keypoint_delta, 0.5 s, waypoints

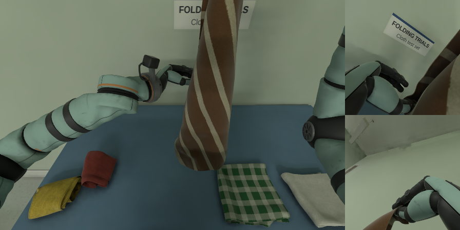R 80 -64 323, -81 47 35, -43 -88 19, 0, tips 11 35 104, 18 39 104, 4 41 105. L 58 194 370, 97 21 13, 13 0 -99, 26, tips 13 -20 105, 18 -59 105, 4 -58 105. Base. Head 0 30. Camera 1321, 0 65 76, 100 0 0

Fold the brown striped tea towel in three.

R500499500500501499500501499t506532482i497481488m500489494 L500500499498500520502500484t500490500i500509500m500509500 B500500500 E500503
